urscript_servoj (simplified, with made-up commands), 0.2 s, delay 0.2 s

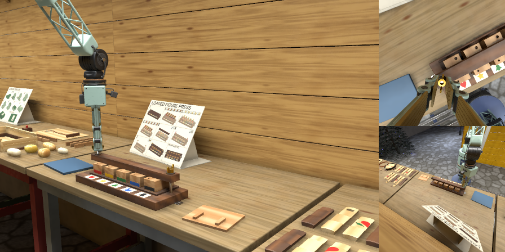R joints -14 41 96 0 43 49, 822 195 978, 0 0 -100, -58 -82 0, 20. Torso joints 145. Base. Camera -4 -1063 1306, 73 66 -17, 67 -74 -1
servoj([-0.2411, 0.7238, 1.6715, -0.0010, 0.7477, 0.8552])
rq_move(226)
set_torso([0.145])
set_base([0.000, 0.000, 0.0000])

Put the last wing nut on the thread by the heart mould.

servoj([-0.2410, 0.7310, 1.6760, -0.0010, 0.7349, 0.9578])
rq_move(237)
set_base([0.000, 0.000, -0.0002])
